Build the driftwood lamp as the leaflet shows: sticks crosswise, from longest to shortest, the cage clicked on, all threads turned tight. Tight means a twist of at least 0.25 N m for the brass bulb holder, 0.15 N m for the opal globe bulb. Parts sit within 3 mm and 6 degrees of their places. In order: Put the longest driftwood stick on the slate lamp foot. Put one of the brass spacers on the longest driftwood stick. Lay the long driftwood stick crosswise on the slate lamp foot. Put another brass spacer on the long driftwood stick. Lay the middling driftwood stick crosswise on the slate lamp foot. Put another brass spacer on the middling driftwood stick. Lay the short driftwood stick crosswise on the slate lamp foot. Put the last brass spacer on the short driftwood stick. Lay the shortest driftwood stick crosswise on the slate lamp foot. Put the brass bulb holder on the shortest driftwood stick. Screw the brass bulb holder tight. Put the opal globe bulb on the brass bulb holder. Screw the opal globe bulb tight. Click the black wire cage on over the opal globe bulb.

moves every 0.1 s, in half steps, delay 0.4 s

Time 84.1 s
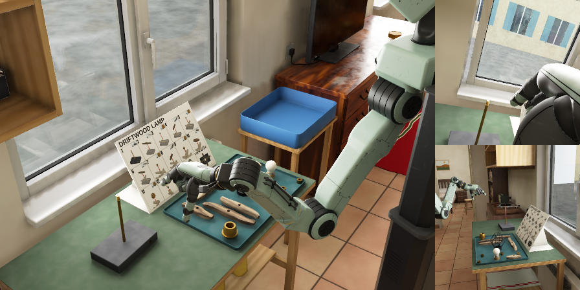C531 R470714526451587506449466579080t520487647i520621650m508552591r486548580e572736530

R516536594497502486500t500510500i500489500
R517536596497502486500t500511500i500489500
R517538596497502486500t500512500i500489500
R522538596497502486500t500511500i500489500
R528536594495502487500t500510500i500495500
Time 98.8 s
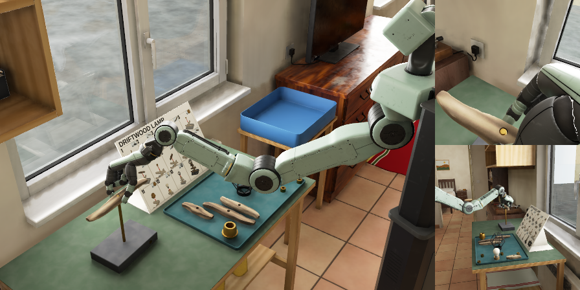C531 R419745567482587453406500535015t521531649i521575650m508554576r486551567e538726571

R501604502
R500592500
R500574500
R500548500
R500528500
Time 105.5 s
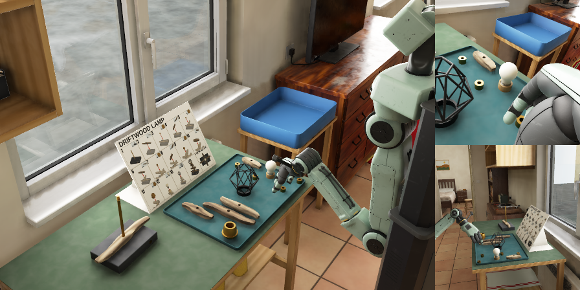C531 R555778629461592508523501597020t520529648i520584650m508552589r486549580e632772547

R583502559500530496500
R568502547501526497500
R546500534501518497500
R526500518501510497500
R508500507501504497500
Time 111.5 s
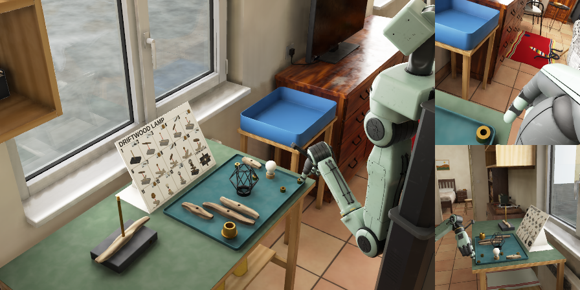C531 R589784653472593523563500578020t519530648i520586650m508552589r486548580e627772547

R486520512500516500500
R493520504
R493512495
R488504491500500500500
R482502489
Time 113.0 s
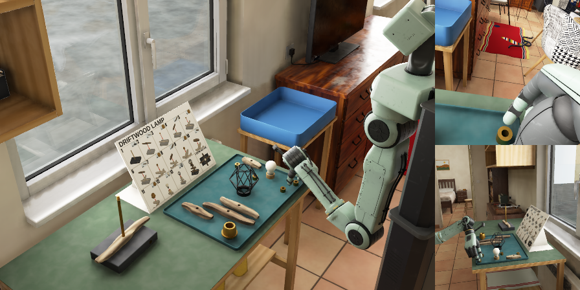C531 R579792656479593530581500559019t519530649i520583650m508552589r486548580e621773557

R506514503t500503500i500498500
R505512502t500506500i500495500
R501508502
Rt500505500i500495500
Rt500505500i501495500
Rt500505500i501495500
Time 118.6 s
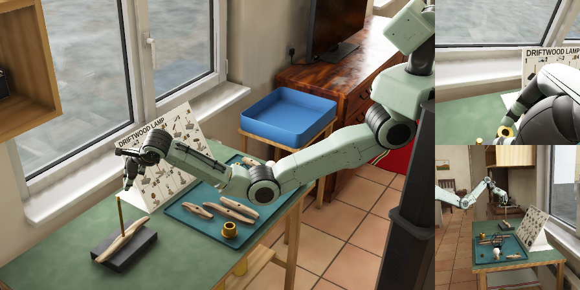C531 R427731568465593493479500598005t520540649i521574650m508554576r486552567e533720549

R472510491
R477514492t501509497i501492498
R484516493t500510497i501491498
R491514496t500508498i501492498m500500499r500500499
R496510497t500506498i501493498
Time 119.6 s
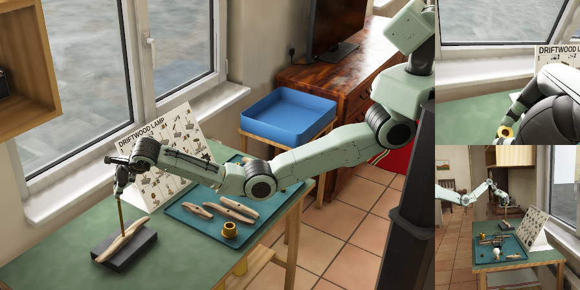C531 R419736565465593493479500598006t520539649i521574650m508554576r486552568e530714547

hold
hold
hold
R503506501
R503512501
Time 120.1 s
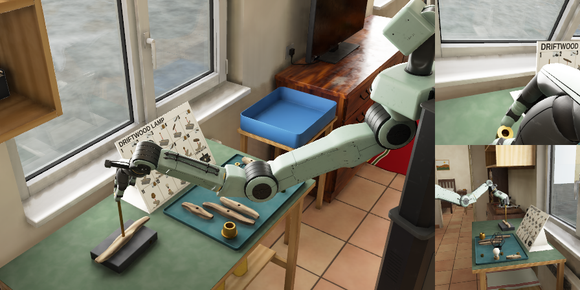C531 R419739565465593493479500598006t520539648i521574650m508554577r486552568e531715547

R500518500
R500522500
R500538500
R500556500
R500578500
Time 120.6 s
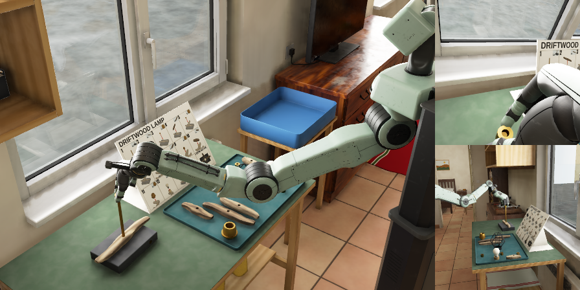C531 R419740565465593493479500598006t520539648i521574650m508554577r486552568e531716547

R500590500
R503598501i501493498
R503594501t501509498i501491498r500500499
R500580500t501510497i501490497m500500499
R500562500t501508498i501492498
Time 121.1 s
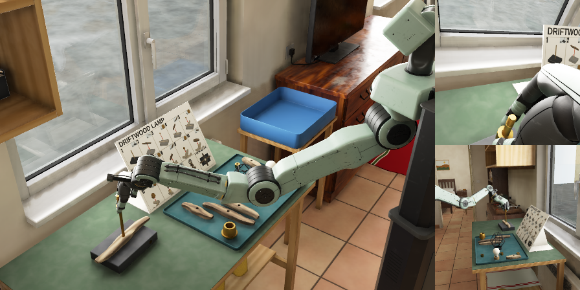C531 R419752565465593493479500598006t520539648i521574650m508554577r486552568e533720547

R500538500t500503499i500497499m500501500r500500501
R502522499t500499500i500501500m500500501r500500501
R500510500t500499500
Rt500499500i500501500
Rt500499500i500501500
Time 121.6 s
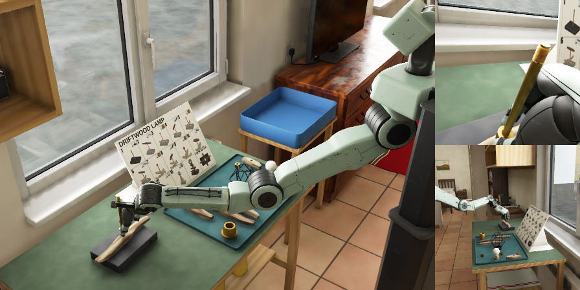C531 R419776565465593493479500598005t520539648i521574650m508554576r486552568e535723548

Rt500497500i499503500
Rt500491500i499507500m500500502r500499503
Rt500492500m500501505r500499506
Rm500499505r500499506
Ri500502500m500497506r500499506
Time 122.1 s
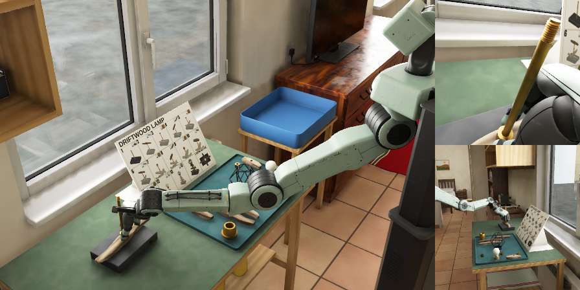C531 R419781565465593493479500598009t520537648i521576650m508554577r486552569e535723548

R507490501m500498506r500498505
R514478504m500499505r500498504
R528478509498504501500t500498500i500502500
R546484516499508503500m499501502r500500501
R556488519499508503500m499501502
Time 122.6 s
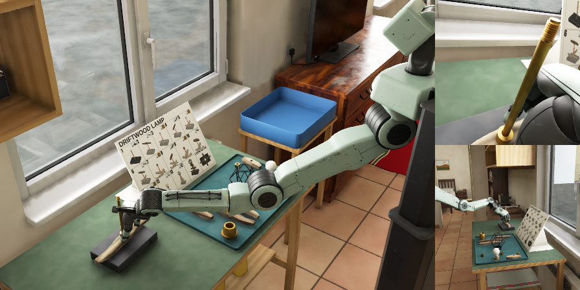C531 R419781565465593493479500598020t520529648i520583650m509551584r486550576e535723548

R566492523499510503500
R578500529500514504500
R589506532500516504500i499500500
R596506536500516504500
R599504536501518506500
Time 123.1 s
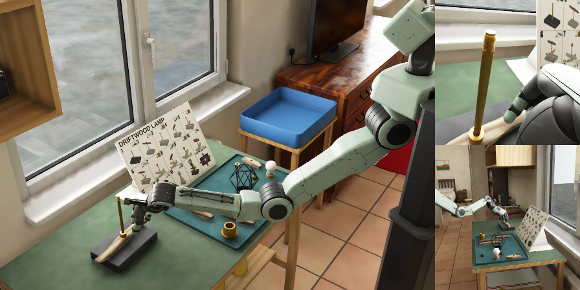C531 R429776568463593493483500599023t519527648i520585650m508552588r486548579e544736549

R599506538501518506500
R599506536500518504500
R601506537500518504500
R599506538500518504500
R599506538501520506500
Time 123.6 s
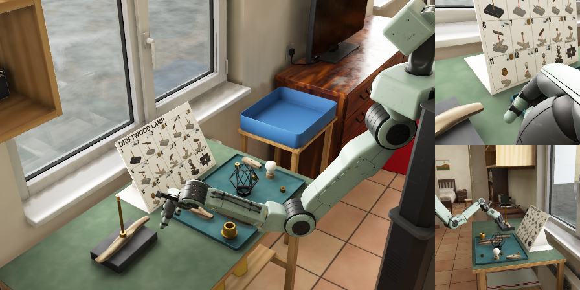C531 R455776578456590500499500600023t519527648i520586650m508552589r486548579e564754552

R600506535501520506500
R600506535500518504500
R599506536502518503500
R599506538503518505500
R598506535503518505500
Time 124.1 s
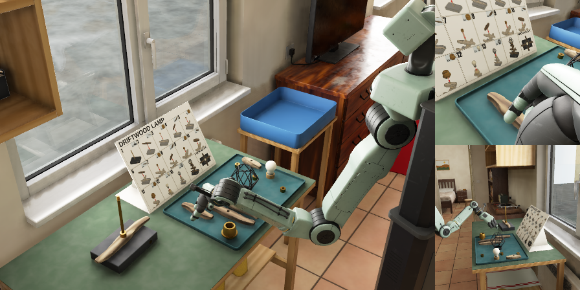C531 R483777589451587508516500599023t519527648i520586650m508552589r486548579e585766554

R593504535503518505500
R578504529502516503500
R553504521501512502500
R529502511503506501500
R512502505
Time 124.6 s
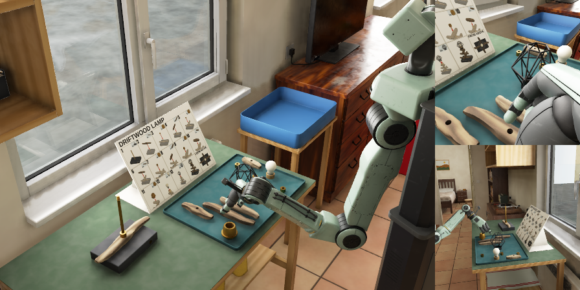C531 R510778599448584517532501595023t519527648i520586650m508552589r486548579e607772555

hold
hold
hold
R490508503500502500500
R479518507
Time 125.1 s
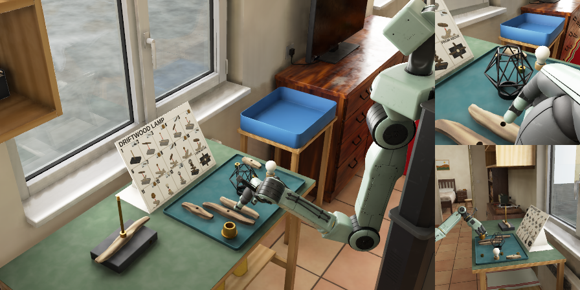C531 R520779603448583521538500593023t519527648i520586650m508552589r486548579e618773555

R465532515500502500500
R458544519500504500500
R465546515
R480542509t500501500i500498500
R491536505t500504500i501494500
R498528501
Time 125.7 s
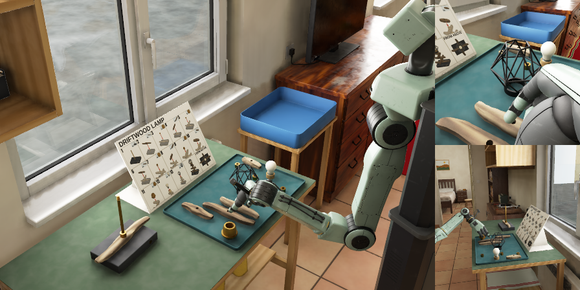C531 R514784606448583522540500592023t519527648i520586650m508552589r486548579e615772556

R500516500t500504500i501494500
Rt500504500i500495500
Ri500495500
Rt500502500i500496499
Rt500508498i501490497m500500498r500500498
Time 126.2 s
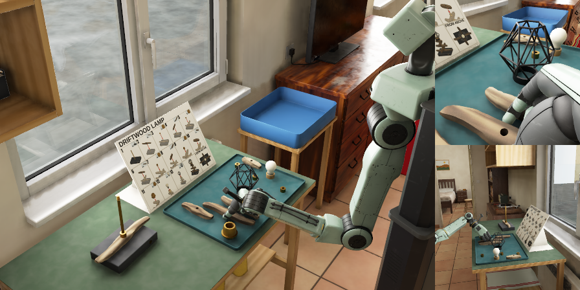C531 R510794607449583523540500591018t520530648i520581650m508552589r486548579e613772556

Rt501515496i502484495m500500496r500500496
Rt501517495i502484495
Rt502518495i503483495m500500496r500500496
R500498500m500500496r500500497
R500484500t501517496r500500497
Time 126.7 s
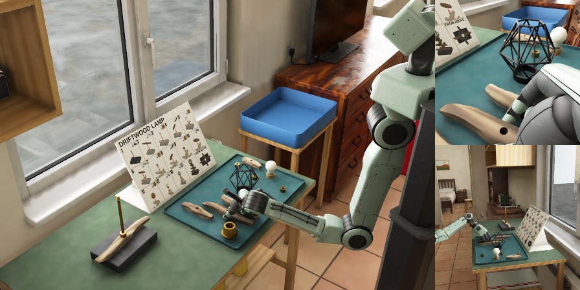C531 R510794607449583523540500591014t520532649i521577650m508552588r486548578e613772556

R495466496m500500496r500501497
R480446484
R462434469m500500496r500501497
R443434456
R430440445m500501497r500501497
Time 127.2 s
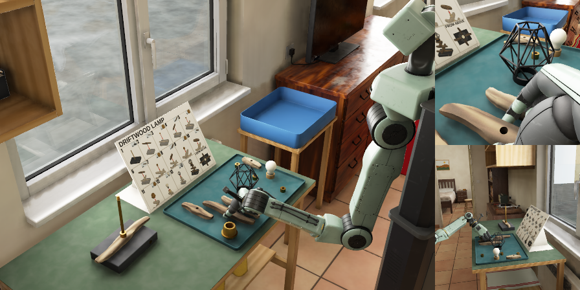C531 R510792607449583523540500591013t520533648i521577650m508552582r487549573e613772556

R425444441500498500500
R425444441
R428444442m500501499r500501499
R427444440497498499500
R425444441
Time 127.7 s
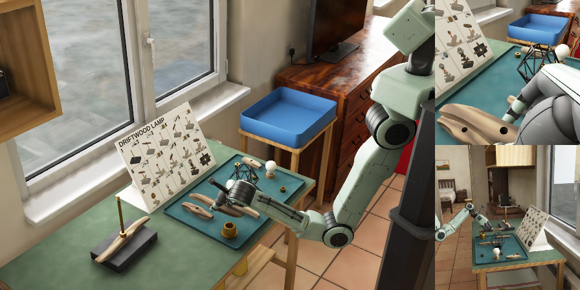C531 R496775596448583523540500591013t519533648i521577650m508553577r486550569e596769555

R426444443500496500500
R428446442
R427444440
R428442442
R428444442498498501500
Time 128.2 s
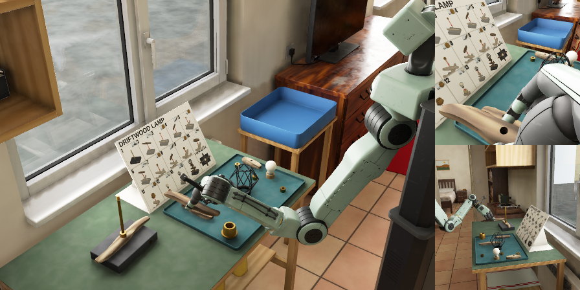C531 R476760579449583522539500592014t519533648i521577650m508554576r486551567e572759548

R428444442498496501500
R428444442
R431446443
R437450449
R453464462499496503500
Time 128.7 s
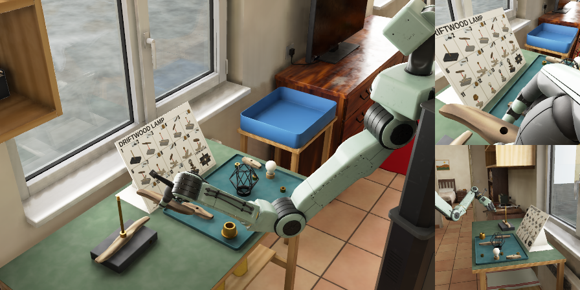C531 R458746564449583522538500592014t519533648i521577650m508554576r486551567e552743539

R471476477t502517495
R488488491
hold
R501502502500500500500
hold
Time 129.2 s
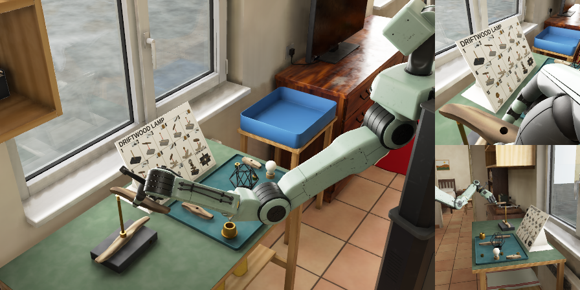C531 R439732549448583521537500593014t519533648i521577650m508554576r486551567e538722530

hold
B501500500
B509500500
B522500500
B535500500
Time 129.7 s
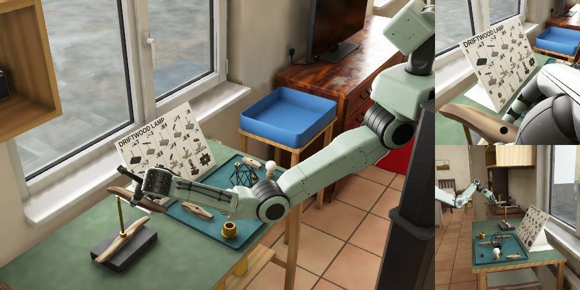C531 R438731549448583521536500593014t519533648i521577650m508554576r486551567e537720529

B540500500
B536500500
R501498497 B525500500
hold
hold
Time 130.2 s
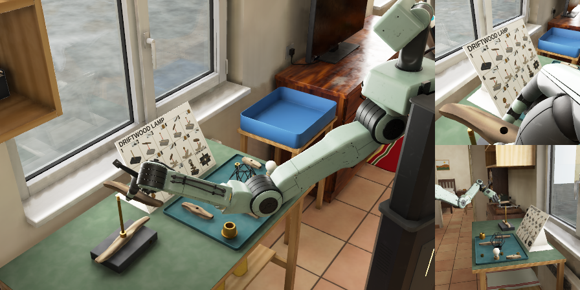C531 R433731558448583521536500593014t519533648i521577650m508554576r486551567e532720537

hold
hold
Rt503517496
hold
hold
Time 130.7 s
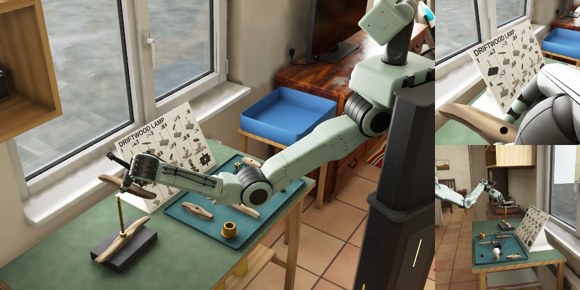C531 R428731565448583520536500593014t520533648i521577650m508554576r486551567e526720546

R501498497
R491502500
R480506502
R475510500
R472510500
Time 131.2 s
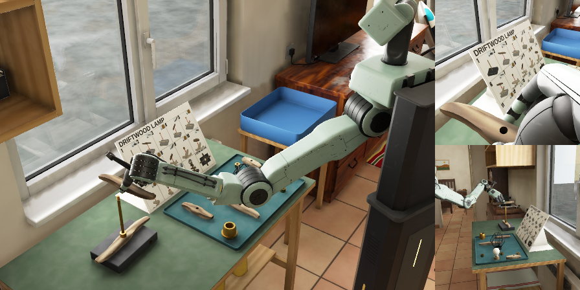C531 R428731565448583521536500593014t521533648i521577650m508554576r486551567e526720546

R477512499
R484512500
R491512500
R496510500
R500510500
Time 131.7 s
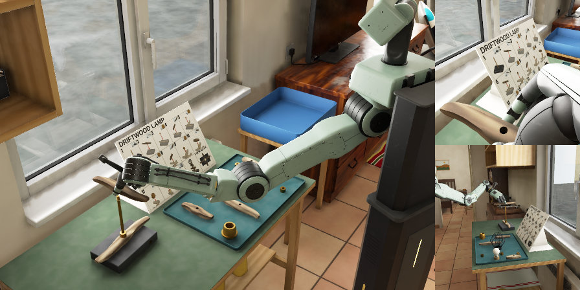C531 R422734565448583521537500593014t521533648i521577650m508554576r486551567e524714546

R502512499
R500510500
R500508500
R500506500
hold
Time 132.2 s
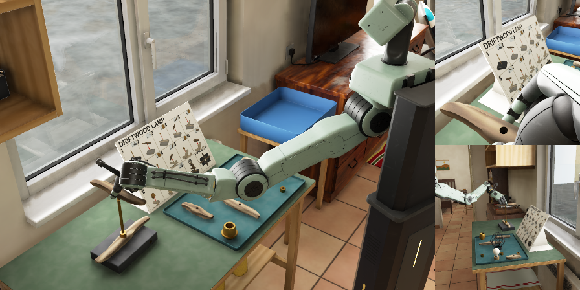C531 R420737565448583521536500593014t521533648i521577650m508554576r486551567e523713546

hold
hold
R501506502
R501514502
R500520500
R500528500
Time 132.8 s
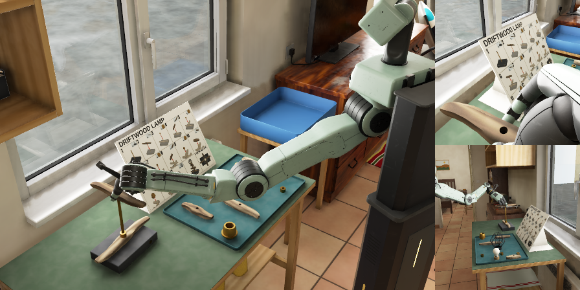C531 R420739565448583520536500593014t521533648i521577650m508554576r486551567e523713546

R502552499
R501578502500498500500t500517495
R500594500
R500602500500498500500
R500592500
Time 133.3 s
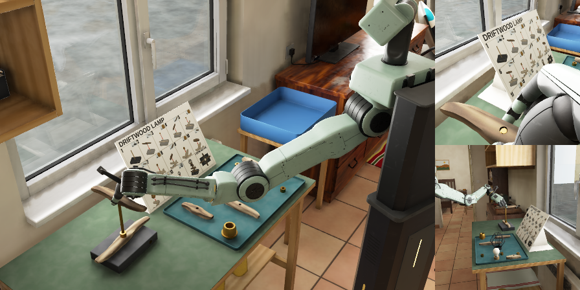C531 R420744565448583520536500593014t521533648i521577650m508554576r486551567e523714546

R501576502
R503550501498498501500
R503530501
R500512500
hold
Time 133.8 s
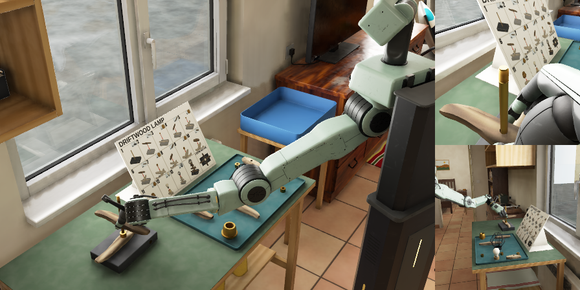C531 R420771565448583520535500594014t519533648i521577650m508554576r486551567e525718547

hold
hold
Rt501509498i501491498
Rt500499500i500499500
Ri500501500
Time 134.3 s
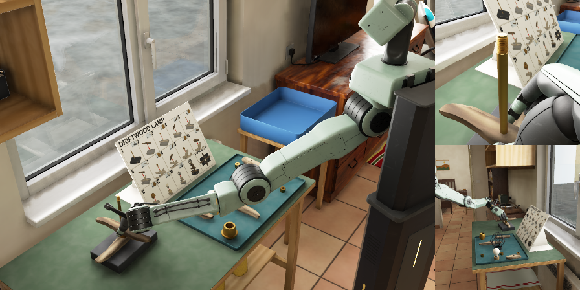C531 R420776565447583519534500594014t519533648i521577650m508554576r486551567e525717547

hold
Rt500500499i500501500
Rt500499500i500501500
Rt500495500i499505500m500500501r500500501
Rt500492500i499510499m500499506r500498506
Rt500493500m500499507
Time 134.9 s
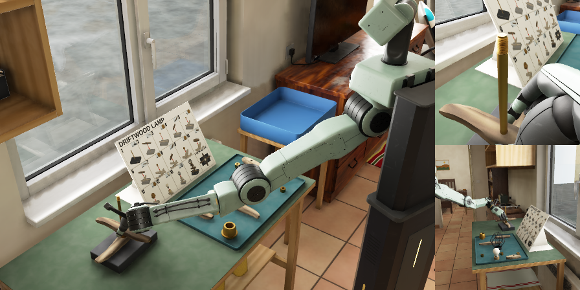C531 R420776565447583519534500594017t519531648i521579650m508554576r486551567e525717547

Rt500496500i499505500m500500507r500499506
Rm500500507r500499506
Rm500499506r500499506
hold
Rm500500502r500500502
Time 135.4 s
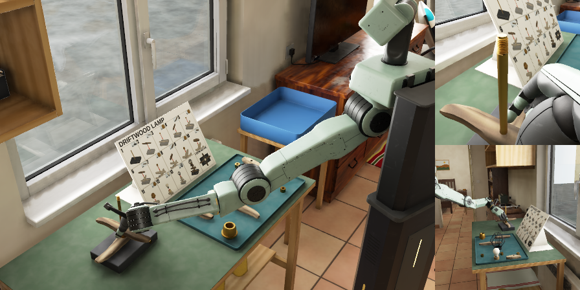C531 R420776565447583519534500594028t519524648i520588649m508553581r486550572e525717547

Rm500500502
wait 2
R504486500
R511472499t500501501i500498500
R518470508t500504500i500495500
R526476522502498499500t500505500i500495500
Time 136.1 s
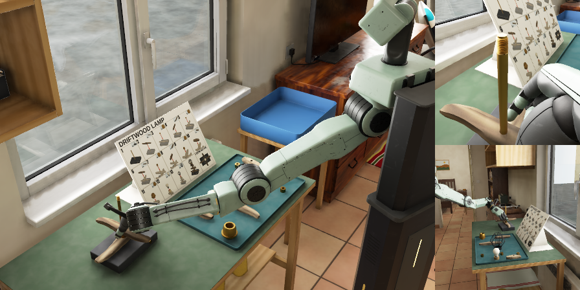C531 R420776565447583519534500594029t519522648i519590650m508552589r486549579e525717547

R530480529t500505500i500496500
R531484535500498500500t501505499i501495499m500500499
R538492552500496500500t501500500i500498500m500501500
R546500566500494500500t500501500i500498500
R555506577500494500500t500506499i501493499m500500498r500500498
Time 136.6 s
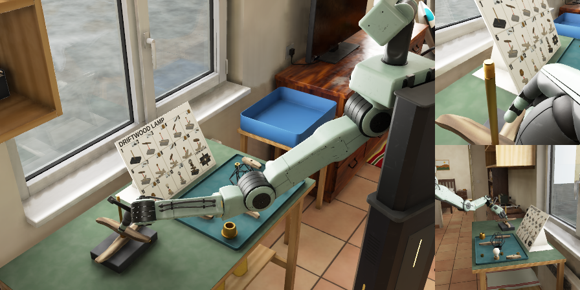C531 R423771566447583519534500594026t519524649i519587650m508552590r486549579e530727549

R558506587502494499500t499500500i500499500m500500501r500500501
R561506592501494497500t500499500i500502500m500500501r500500501
R563504591501494497500
R563504591500494500500
R563504591500494500500
